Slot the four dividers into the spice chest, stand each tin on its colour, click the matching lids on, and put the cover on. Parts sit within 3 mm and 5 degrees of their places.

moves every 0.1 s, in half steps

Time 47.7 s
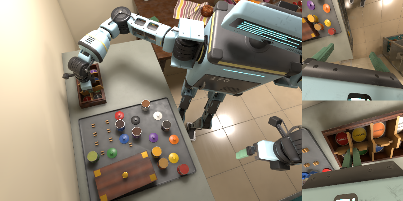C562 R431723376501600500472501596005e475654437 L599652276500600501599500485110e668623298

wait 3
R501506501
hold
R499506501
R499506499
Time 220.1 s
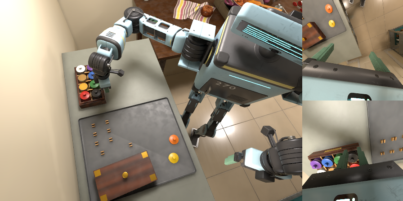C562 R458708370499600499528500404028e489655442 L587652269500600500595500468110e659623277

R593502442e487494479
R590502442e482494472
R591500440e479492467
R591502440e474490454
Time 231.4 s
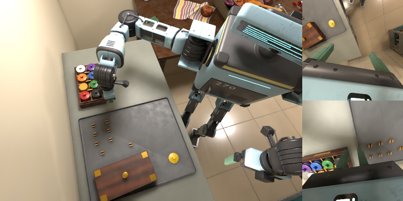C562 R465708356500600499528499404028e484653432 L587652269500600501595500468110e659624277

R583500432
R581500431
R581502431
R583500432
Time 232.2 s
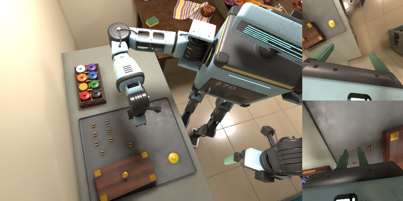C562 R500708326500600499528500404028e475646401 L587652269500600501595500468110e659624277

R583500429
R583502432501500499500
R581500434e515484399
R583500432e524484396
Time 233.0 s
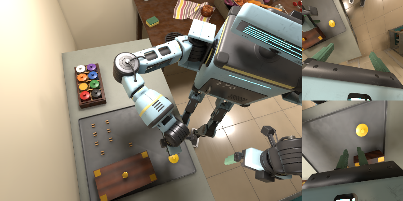C562 R535710296500600500528500404028e485641356 L587652269500600501595500468110e659624277

R565542448
R548552460
R528554476
R512546490
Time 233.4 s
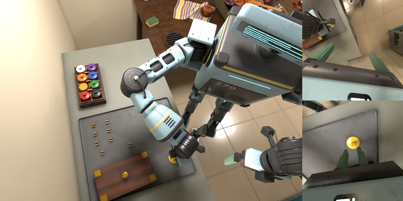C562 R545721289500600501528501404028e493646343 L587652269500600501595500468110e659624277

R503526497
hold
hold
hold
R501514501
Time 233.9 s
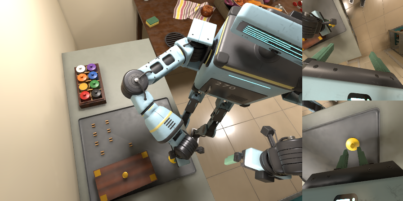C562 R545723289500600500528500404028e494648343 L587652269500600501595500468110e659624277

R504530501
R503544500
R500544500
R500532500
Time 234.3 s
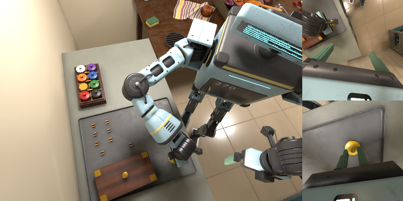C562 R545731289500600500528500404028e495652342 L587652269500600501595500468110e659624277

R500516500500500500472
R501508501
hold
hold
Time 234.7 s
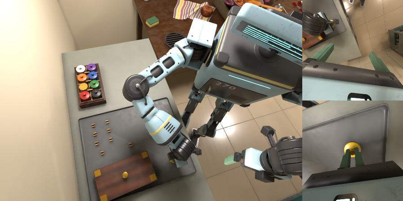C562 R545733289500600500528500404014e495654342 L587652269500600501595500468110e659624277

hold
R500476500
R499446501e493466507
R493420504e486452515
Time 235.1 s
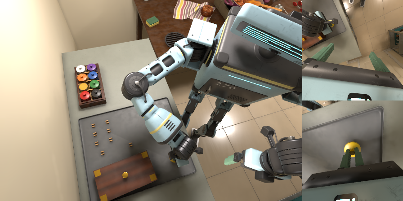C562 R545728289500600500528500404014e494650342 L587652269500600501595500468110e659624277

R483410512e481452526
R461416527500500500500e468460546
R442424539e458464565
R427450555e452480581
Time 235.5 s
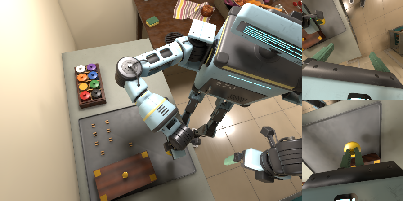C562 R536709296500600499528499404014e488641352 L587652269500600501595500468110e659624277

R418464561e452488595
R413484564
R413494564
R412500565
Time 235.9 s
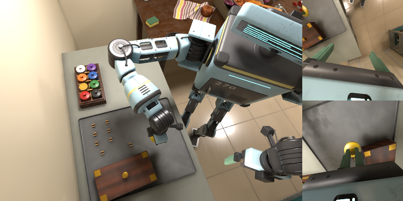C562 R517705310501600499528499404014e479641373 L587652269500600501595500468110e659624277

R410500564
R410500564
R412500565
R412500565
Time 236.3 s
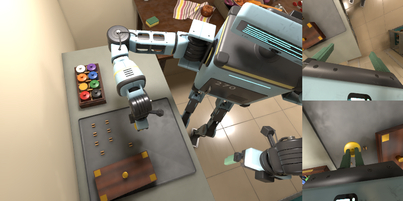C562 R498705324501600499528499404014e475645395 L587652269500600501595500468110e659624277

R412502565
R412500565
R413500564
R411500562
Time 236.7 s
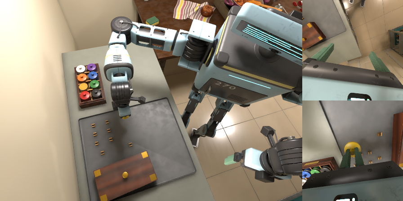C562 R479705338501600499528499404014e477648414 L587652269500600501595500468110e659624277

R410500564
R412500565e519516553
R412500565e517518546
R412500565e515516539 Le501496501
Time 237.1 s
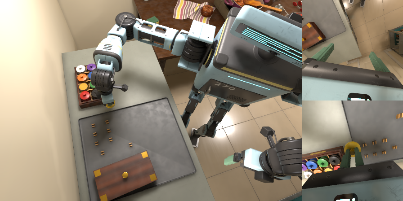C562 R459706353501600499528499404014e481652426 L587652269500600501595500468110e659625277

R411498562e512510531
R413500564
R412504565
R411500562
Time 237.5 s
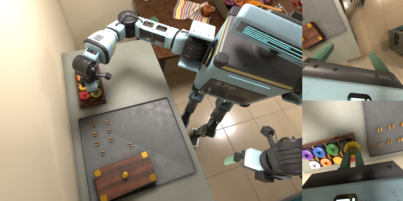C562 R440706367501600499528499404014e483653431 L587652269500600501595500468110e659624277

R413504564
R420506559
R428510550e495502490
R446514537
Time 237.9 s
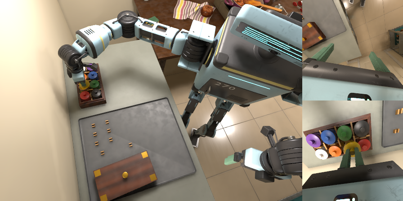C562 R424708379501600499528499404014e483652430 L587652269500600501595500468110e659624277

R464518524
R482512510
hold
hold
hold
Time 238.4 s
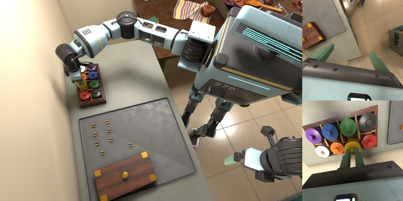C562 R421710381500600499528499404014e482652428 L587652269500600501595500468110e659624277

R500520497
R500538497
R500538497
R501528499
